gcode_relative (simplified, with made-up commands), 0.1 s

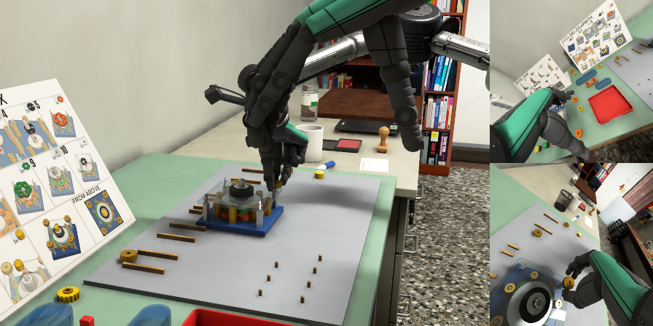R 562 -266 78, 1 0 -100, -25 -97 0, 26, tips 14 26 124, 24 67 125, 6 66 125, -10 42 57, -22 41 52. L 423 293 307, 0 0 -100, -100 0 0, 96, tips 15 12 123, 21 -106 124, 4 -106 125, -13 -107 122, -28 -104 102. Base. Camera 401 732 408, 21 -94 -28, -98 -22 1

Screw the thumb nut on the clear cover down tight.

T1 G91 G1 X0.1 Y0.4 Z-0.8 A0.0 B0.1 C11.3 S27.7
